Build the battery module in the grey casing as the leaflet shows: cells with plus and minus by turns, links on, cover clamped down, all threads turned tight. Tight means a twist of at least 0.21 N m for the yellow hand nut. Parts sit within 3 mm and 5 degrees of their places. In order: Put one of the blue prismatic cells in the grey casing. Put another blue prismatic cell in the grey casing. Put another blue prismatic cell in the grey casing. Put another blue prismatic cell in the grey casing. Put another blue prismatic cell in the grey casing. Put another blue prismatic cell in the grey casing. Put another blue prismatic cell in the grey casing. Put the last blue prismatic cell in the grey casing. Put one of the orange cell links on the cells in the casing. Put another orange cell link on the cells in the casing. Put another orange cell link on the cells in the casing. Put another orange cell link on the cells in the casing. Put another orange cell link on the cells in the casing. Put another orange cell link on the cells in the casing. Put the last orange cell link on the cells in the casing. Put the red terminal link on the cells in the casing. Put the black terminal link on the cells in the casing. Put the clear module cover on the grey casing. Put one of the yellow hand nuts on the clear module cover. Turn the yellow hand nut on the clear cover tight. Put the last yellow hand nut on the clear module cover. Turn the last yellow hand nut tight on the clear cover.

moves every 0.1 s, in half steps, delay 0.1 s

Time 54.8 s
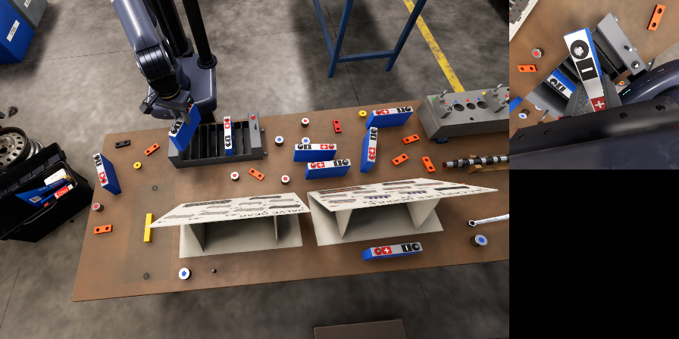C564 R429671381500600499405500530026e400563445

R492504519501464502500
R492512516500466500500
R494518515500470500500
R495524509500478500500
R496526505502488499500
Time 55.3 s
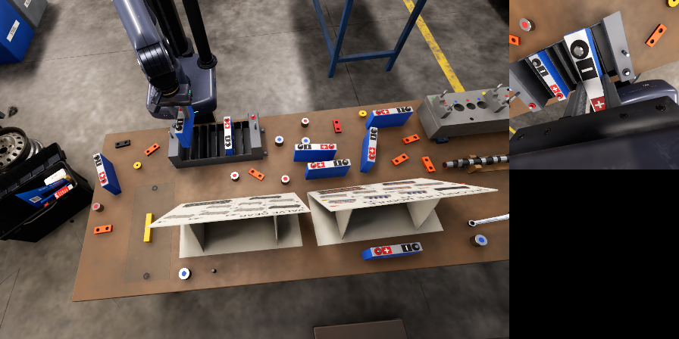C564 R427674386499600500400499498026e399563448

R497514502
hold
hold
R499504498
R499514498500498500500
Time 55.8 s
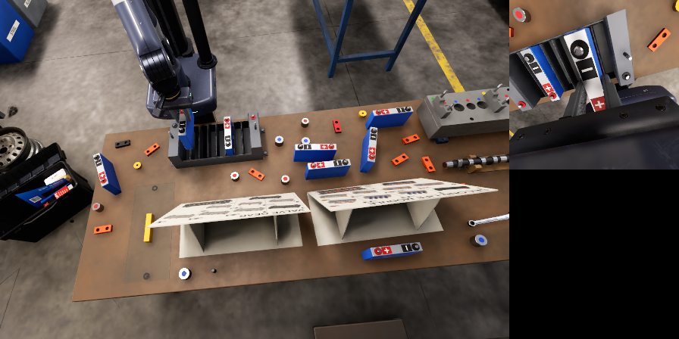C564 R426678387500600500400500493026e400563445

R499524498501498502500
R499530498
R499542498
R498550501
R498552501
